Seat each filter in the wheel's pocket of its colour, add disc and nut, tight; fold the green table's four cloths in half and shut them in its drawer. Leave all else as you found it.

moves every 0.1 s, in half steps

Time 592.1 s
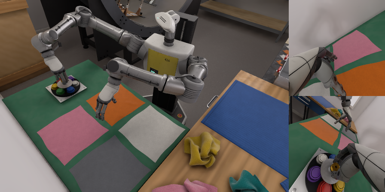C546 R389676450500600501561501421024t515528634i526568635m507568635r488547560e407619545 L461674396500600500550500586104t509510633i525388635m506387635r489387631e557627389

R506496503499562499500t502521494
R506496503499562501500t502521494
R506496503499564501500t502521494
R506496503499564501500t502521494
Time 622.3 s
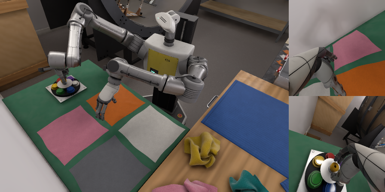C546 R389675450500600500461500592039t514523634i526578635m507579635r489544571e417603511 L461674396500600500550500586104t509510633i525388635m507387635r489387631e556627389

R503496503499454501500
R501498501499444501500
R501498501500432500500
R503498500500422500500e487508560
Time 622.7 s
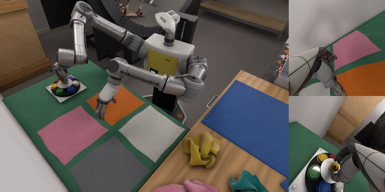C546 R389675450500600500431500573039t514523634i526578635m507579635r489544571e415604519 L461674396500600500550500586104t509510633i525388635m507387635r489387631e556627389

R503498500499412501500
R503498500497408500500
R503496500499406499500
R501498501499408499500e487536589
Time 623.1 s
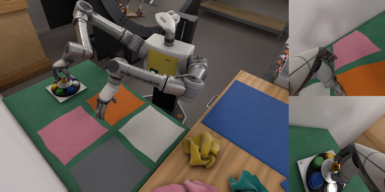C546 R389675450500600501400500510039t514523634i526578635m507579635r489544571e411608536 L461674396500600500550500586104t509510633i525388635m507387635r489387631e556627389

R501498501497406500500
R504498501497406500500
R503498503497406500500
R501498501499406499500
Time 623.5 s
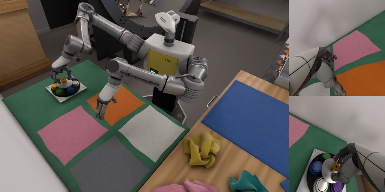C546 R389675450500600501416500446039t514523634i526578635m507579635r489544571e409617554 L461674396500600500550500586104t509510633i525388635m507387635r489387631e557627389

R501498501499406499500e504524551
R501496501499406499500
R501496501497406497500
R499498501497408497500
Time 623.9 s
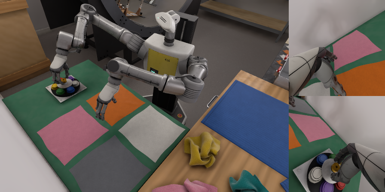C546 R389675450500600502468501405039t514523634i526578635m507579635r489544571e410621561 L461674396500600500550500586104t509510633i525388635m507387635r489387631e557627389

R500498500499408499500
R501496499499408499500
R503494500500406497500e488482434
R504494498500406497500
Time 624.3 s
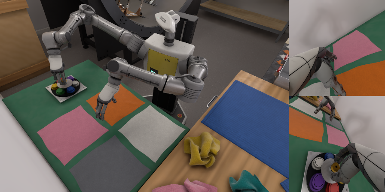C546 R389676450499600501525501403039t514523634i526578635m507579635r489544571e409619554 L461674396500600500550500586104t509510633i525388635m507387635r489387631e557627389

R506494497500408497500
R504498498500414497500
R504498498501424496500e489502413
R504498501503434497500
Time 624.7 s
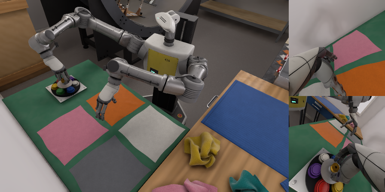C546 R389675450499600499581500442039t514523634i526578635m507579635r489544571e406619539 L461674396500600500550500586104t509510633i525388635m507387635r489387631e557627389

R506496500501446499500
R506498500501458499500
R503498500501472499500
R503498500503482500500
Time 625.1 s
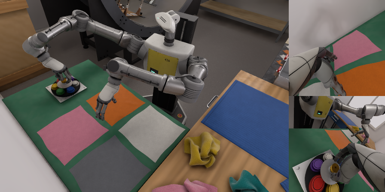C546 R389675450500600499595500470039t514523634i526578635m507579635r489544571e405620530 L461674396500600500550500586104t509510633i525388635m507387635r489387631e557627389

hold
hold
R504496501500500500500
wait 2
R501498501
Rt500501500i500499500m500499500
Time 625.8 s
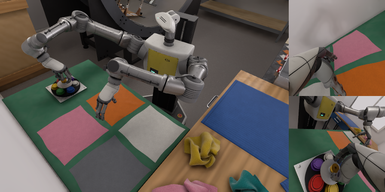C546 R389675450500600500596500474039t514523634i526578635m507579635r489544571e405620528 L461674396500600500550500586104t509510633i525388635m507387635r489387631e557627389

Rt501504500i500496500m500496500
Ri500496500
Rt501504500i500496500m500496500
Rt500499500i500496500m500496500
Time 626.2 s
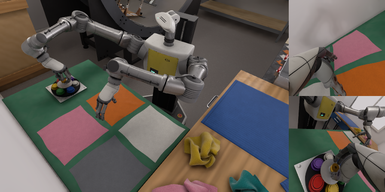C546 R389675450500600500596500473032t514526634i526574635m507575635r489544571e405620528 L461674396500600500550500586104t509510633i525388635m507387635r489387631e557627389

Ri500496500m500496500
Ri500496500m500496500
Ri500496500m500496500
Ri500495500m500496500
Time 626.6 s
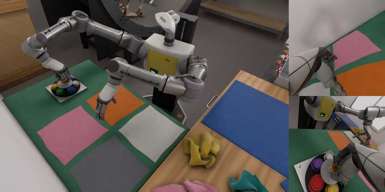C546 R389675450500600500596500473029t514524634i526569635m507570635r489544571e405620528 L461674396500600500550500586104t509510633i525388635m506387635r489387631e557627389

Ri500495500m500496500
Rt500504500i500499500m500499500
Rt501512498i499496498m499496498r500500498
Rt502519496i498493497m499493497r500500497
Rt501520495i498491497m499491496r500500497
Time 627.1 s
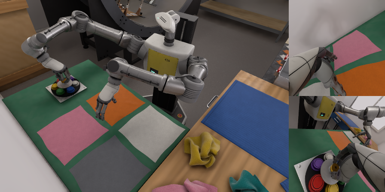C546 R389675450500600500596500473024t515527634i526567635m506568635r489544569e405620528 L461674396500600500550500586104t509510633i525388635m507387635r489387631e557627389

Rt501520495i498489497m500490496r500500497
Rt501519495r500500497
Rt501519495r500500497
Rt501520495r500501497
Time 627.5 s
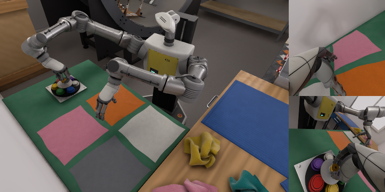C546 R389675450500600500596500474024t515527634i525567635m507567635r489544565e405620528 L461674396500600500550500586104t509510633i525388635m507387635r489387631e557627389

Rt501520495r500501497
Rt501520495r500501497
R503498500500502500500t501520495e503496491
R503498500500506500500t501520495r500501498
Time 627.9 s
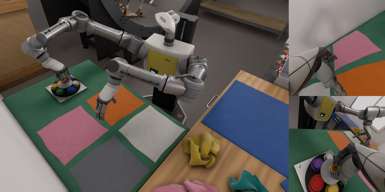C546 R389675450500600500596500474024t515527634i525567635m507567635r489545562e405620528 L461674396500600500550500586104t509510633i525388635m507387635r489387631e557627389

R503496500500510500500t500520495
R503498500500516500500t500520495r500501499
R503498500500522500500t500520495
R503496503500526500500t500520495
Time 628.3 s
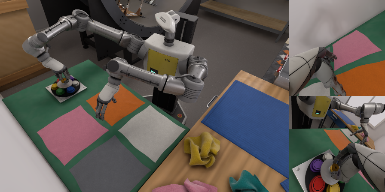C546 R389675450500600500593500463024t515527634i526566635m507568635r489546560e405619531 L461674396500600500550500586104t509510633i525388635m506387635r489387631e557627389

R503498500499532501500t500520494
R503498500499538501500t500521494i499491497
R501496501500544500500t500521494e505494535
R500496500500548500500t500521494
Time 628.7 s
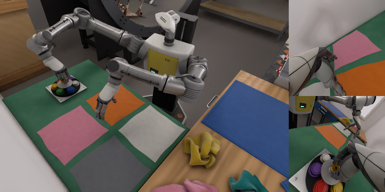C546 R389675450500600501581500441023t515527634i526565635m507569635r489546560e406619538 L461674396500600500550500586104t509510633i525388635m507387635r489387631e557627389

R501498499499552501500t500520495m499489496
R503498500499556501500t500520495
R503496503497560500500t500520494
R501496501497564500500t500520494e511500552
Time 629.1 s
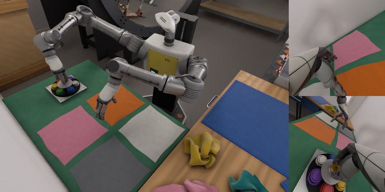C546 R389675450500600501553500415023t515528634i527564635m507569636r489546560e408619549 L461674396500600500550500586104t509510633i525388635m507387635r489387631e557627389

R500498500499564501500t500519494i498493498m499488495
R499498499499564501500t499518495i498494498m499486495
R497498500499564501500t499518495
R494498500499564501500t499518495i498496499m499485494
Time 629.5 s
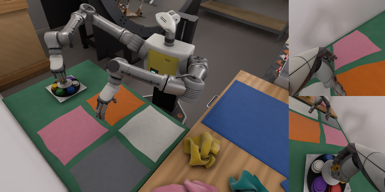C546 R390675450501600500516500401022t515528634i526563634m507570636r489546560e410620558 L461674396500600500550500586104t509510633i525388635m507387635r489387631e557627389

R496498502499564501500t499518495
R497498503500564503500t499518495i498495498
R497498503501566501500t499518495
R496498504501566501500t499518495
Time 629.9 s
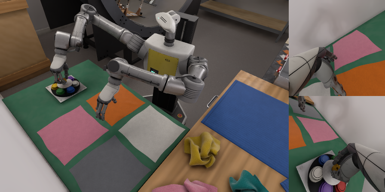C546 R390675449501600500472500404021t515530634i526563634m508571636r489546560e410621562 L461674396500600500550500586104t509510633i525388635m507387635r489387631e557627389

R494498506501566501500t499516495i499497499m498484493
R493500507501566501500t499516495
R496500507501566501500t499516496m498483493
R497500509503566503500t499516496
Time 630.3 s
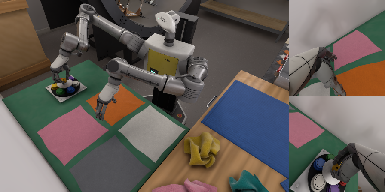C546 R390675449501600499429500430020t515531633i526563634m508572637r489546560e410620558 L461674396500600500550500586104t509510633i525388635m506387635r489387631e556627389

R496500510503566503500t498514496m498484494
R495500511504566501500t498513496m498484494
R493500513504566501500t498512496i499499499e501466441
R497500511504566501500t498513496i499496498m499479490e504464435
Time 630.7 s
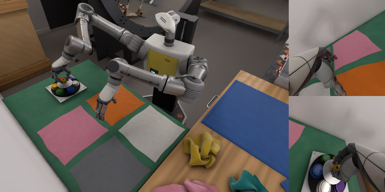C546 R389675449501600498406500467021t516532633i526564635m507573637r489546560e409615549 L461674396500600500550500586104t509510633i525388635m507387635r489387631e556627389

R499500513504566501500t498513496i498494498m499479491e505466431
R500500514504568501500t497513497m499483493e507472429
R502500516504568498500t497513497i498495499e509472429
R503500511504566498500t498514496i498493498m498481492
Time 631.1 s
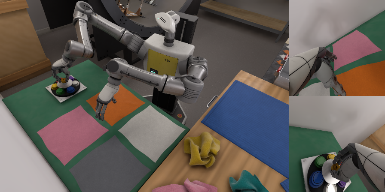C546 R389675449500600498400500507022t515531633i527566635m508572637r489546560e411609537 L461674396500600500550500586104t509510633i525388635m507387635r489387631e556627389

R505500510506566500500t498514496
R507500507504564501500t498516496i497490497m498483493
R507502504506562500500t498517495m499486494e515482426
R506500503504562498500t498517495e521478429
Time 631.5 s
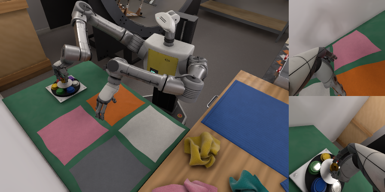C546 R388675451500600498413501549023t515529634i527568636m507568635r489546560e413605525 L461674396500600500551500586104t509510633i525388635m507387635r489387631e556627389

R504500498503558500500t498518495i497488496m500490495
R504500498503552500500t498518495
R507498501503546500500t498518495
R507498501503540500500t498518495
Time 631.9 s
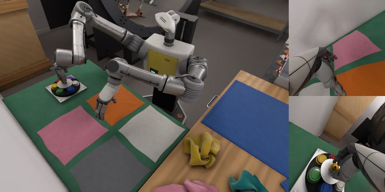C546 R388675450499600499441500581023t515528634i527568636m508568635r489546560e416603516 L461674396500600500550500586104t509510633i525388635m507387635r489387631e556627389

R507498501501534499500t498518495
R504498498501530499500t498518495
R504498498501526499500t498518495m499490496
R504498498501520499500t498518495
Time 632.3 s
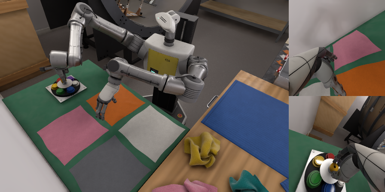C546 R389675451500600499458500591023t515528634i526568636m507567634r489546560e417603511 L461674396500600500550500586104t509510633i525388635m507387635r489387631e557627389

R503498497501514499500t498518495
R504498498501510499500t498518495
Rt498518495
Rt498518495
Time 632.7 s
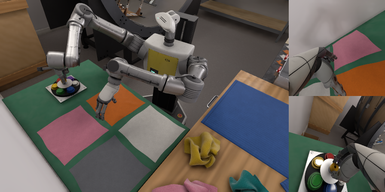C546 R389675450500600500466500594023t515528634i526568636m507567634r489546560e417603510 L461674396500600500550500586104t509510633i525388635m507387635r489387631e557627389

Rt498518495
Rt498518495
Rt498518495
Rt497518495
Rt498514496i498491497m500493497
Rt499505499i499497499m500497499
Rt500499500i500501500m499500500
Rm500501500
Rt500499500
Rt500499500i499500500
Rt500497500i499502500m500502500
Rt499494500i499508499m500508500r500499503
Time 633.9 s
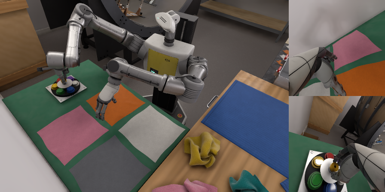C546 R389675450500600500466500594029t515526634i526572636m507570635r489546560e417603509 L461674396500600500550500586104t509510633i525388635m507387635r489387631e557627389

Rt499496500i499509499m500510500r500498506
Rt500498500i500506499m500506500r500497507
Rt500501500i500501500r500499506
Rr500500505
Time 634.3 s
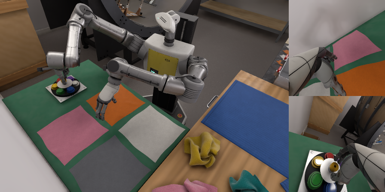C546 R389675450500600500466500594040t514523634i526579635m507578635r489544568e417603509 L461674396500600500550500586104t509510633i525388635m507387635r489387631e557627389

hold
Ri500499500r500500502
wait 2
R500498500500494500500e503498494
R499498501500488500500
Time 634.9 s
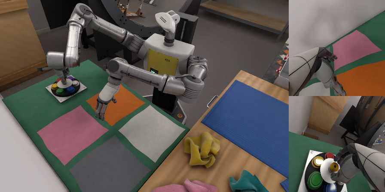C546 R389675450500600500465500594039t514523634i526578635m507578635r489544571e417603509 L461674396500600500550500586104t509510633i525388635m507387635r489387631e556627389

R500498500500476500500
R501498501499466501500
R501498501499454501500
R501498501500444500500
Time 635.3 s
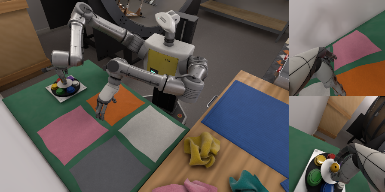C546 R388675450500600500449500586039t514523634i526578635m507578635r489544571e416603514 L461674396500600500550500586104t509510633i525388635m507387635r489387631e556627389

R501498501500432500500
R503498500499420501500e486508561
R504498501499412501500
R504498501500408500500
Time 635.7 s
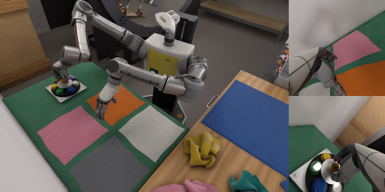C546 R388675450500600501409500542039t514523634i526578635m507578635r489544571e413605527 L461674396500600500550500586104t509510633i525388635m507387635r489387631e556627389

R503498500499408499500
R501498501497408500500e487538592
R501498501497406500500
R504498501499406499500
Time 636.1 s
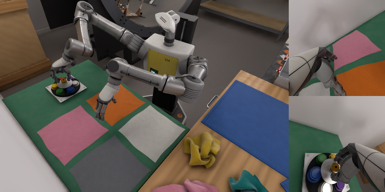C546 R388676450500600501403500477039t514523634i526578635m507578635r489544571e410612545 L461674396500600500550500586104t509510633i525388635m506387635r489387631e557627389

R501498501499406499500
R501500501497406500500
R501498501496406499500
R501498501497406497500e505514535
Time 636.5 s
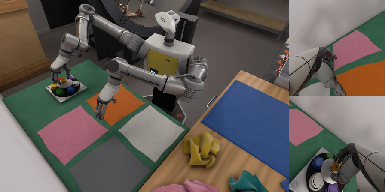C546 R389676450499600501432500426039t514523634i526578635m507578635r489544571e410621559 L461674396500600500550500586104t509510633i525388635m507387635r489387631e557627389

R501498501499408499500
R500496500499408499500
R500498500500406497500
R500496500500406497500
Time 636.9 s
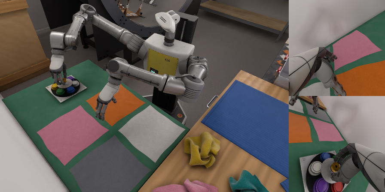C546 R388676450499600501501501400039t514523634i526578635m507578635r489544571e410620559 L461674396500600500550500586104t509510633i525388635m507387635r489387631e557627389

R503496500500406497500
R506496500498406496500e485488420
R506496497498410496500
R506494497500416497500
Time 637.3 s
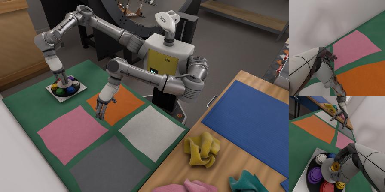C546 R388676450499600500556500417039t514523634i526578635m507578635r489544571e407618546 L461674396500600500550500586104t509510633i525388635m507387635r489387631e557627389

R504498498501424499500
R506498500501434499500e492502418
R504498501501446499500
R504496501501458499500
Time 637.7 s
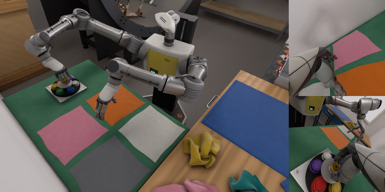C546 R389676450499600499591500459039t514523634i526578635m507578635r489544571e406619533 L461674396500600500550500586104t509510633i525388635m507387635r489387631e557627389

R503498500503472500500
R503498500503482500500
hold
hold
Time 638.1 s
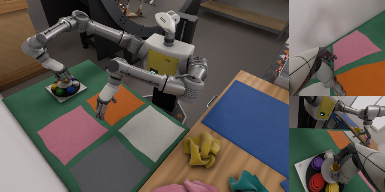C546 R389676450500600500596500473039t514523634i526578635m507578635r489544571e405620528 L461674396500600500550500586104t509510633i525388635m506387635r489387631e557627389

hold
R506498500
R507498498500498500500t500507499i500497500m500498500r500500499
Rt500501500i500499500m500499500r500500501
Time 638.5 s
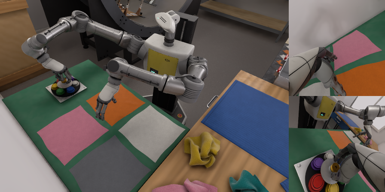C546 R389676450500600500597500474035t515526634i526577635m507577635r489544571e405620528 L461674396500600500550500586104t509510633i525388635m507387635r489387631e557627389

R504496501500500500500t500503500i500496500m500496500
Rt500498500i500495500m500496500r500500501
Rt500499500m500496500
R503498500i500495500m500496500
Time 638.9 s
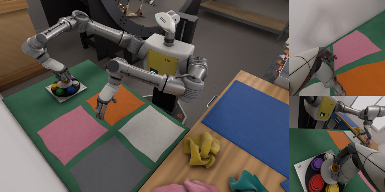C546 R389676450500600500596500474032t514524634i526572635m507573635r489544572e405620528 L461674396500600500550500586104t509510633i525388635m507387635r489387631e557627389

Ri500495500m500496500
Ri500495500m500496500
Ri500495500m500496500
Ri500500499m500496500
Ri499501499m500496500
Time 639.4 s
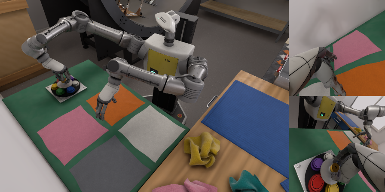C546 R389676450500600500596500474027t514524634i526568636m507568635r489544572e405620528 L461674396500600500550500586104t509510633i525388635m507387635r489387631e557627389

Rt501510498i499493498m500496498r500500499
Rt502522495i498487497m499492496r500500497
Rt502524494i498486496m499490495
Rt502526492i497486495m499489495r500500497
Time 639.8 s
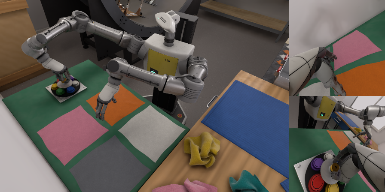C546 R389676450500600500596500474024t515527634i526567635m507567635r489544570e405620528 L461674396500600500550500586104t509510633i525388635m507387635r489387631e557627389

Rt502525492r500500497
Rt502527492i497485495m500488495r500500497
Rt502530490i497483494m500486494r500500497
Rt503533488i497481493m500485493r500501497
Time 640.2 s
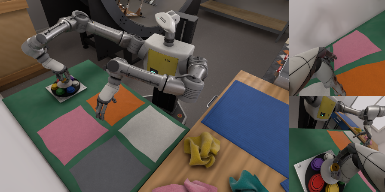C546 R389676450500600500596500474023t515527634i525567635m507567635r489544566e405620528 L461674396500600500550500586104t509510633i525388635m507387635r489387631e557627389

Rt503535486i497480492m499484492r500501497
R503498500500504500500t503535486r500501497
R504498501500508500500t503535486r500501497
R504498501500514500500t503535487
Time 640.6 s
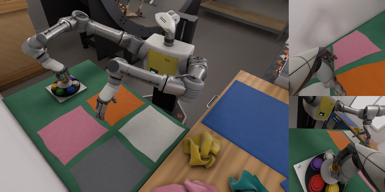C546 R389676450500600500596500472022t515528634i526566635m507566634r489545562e405620528 L461674396500600500550500586104t509510633i525388635m507387635r489387631e557627389

R503498500500518500500t503535487r500501498
R501498501500526500500t503535486m499485493r500501499
R501498501499534501500t503535486e502494527
R503498503499538501500t503535486
